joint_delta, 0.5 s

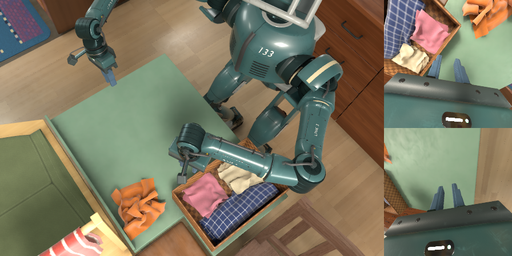R joints 101 53 -97 88 -67 81 29, 508 -242 120, 1 34 -94, 8 -94 -34, 20. L joints 103 37 -89 91 101 -99 80, 487 171 159, -1 1 -100, 42 -91 -1, 30. Torso joints 247. Base. Camera 734 437 1212, -28 -31 -91, -79 61 4

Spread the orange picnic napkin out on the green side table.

L490491510482492498380500
